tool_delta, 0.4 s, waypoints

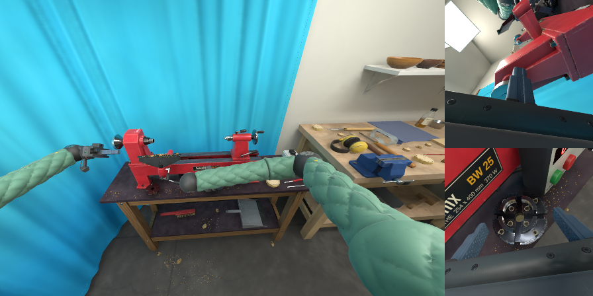R -53 654 555, 42 69 59, 82 0 -57, 110. L -536 469 593, 100 0 4, -3 71 71, 0. Base. Head -5 36. Camera 718, 0 60 80, 100 -1 0

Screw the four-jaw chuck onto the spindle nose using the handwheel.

R496501537500500500500 L500500500500500500501 B500500500
